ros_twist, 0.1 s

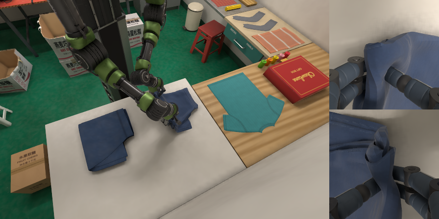R 467 -67 83, 5 10 -99, -15 -98 -11, 4, tips 0 -9 141, 12 11 144, -12 12 145. L 302 2 84, 5 10 -99, 33 94 11, 3, tips 0 7 141, 12 -12 145, -12 -13 145. Base. Camera 666 -397 865, -30 40 -87, 74 67 5

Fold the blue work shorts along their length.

right_twist: {linear: {x: -0.027, y: -0.055, z: -0.081}, angular: {x: 0.00, y: 0.00, z: 0.00}}
right_gripper: {position: 0.000}
right_thumb: {thumb_x: 0.000, thumb_y: 0.000, thumb_z: 0.000}
right_index: {index_x: 0.000, index_y: 0.000, index_z: 0.000}
right_middle: {middle_x: 0.000, middle_y: 0.000, middle_z: 0.000}
left_twist: {linear: {x: -0.023, y: -0.054, z: -0.087}, angular: {x: 0.05, y: -0.02, z: -0.01}}
left_gripper: {position: 0.000}
left_thumb: {thumb_x: 0.000, thumb_y: 0.000, thumb_z: 0.000}
left_index: {index_x: 0.000, index_y: 0.000, index_z: 0.000}
left_middle: {middle_x: 0.000, middle_y: 0.000, middle_z: 0.000}
cmd_vel: {linear: {x: 0.000, y: 0.000}, angular: {z: 0.00}}
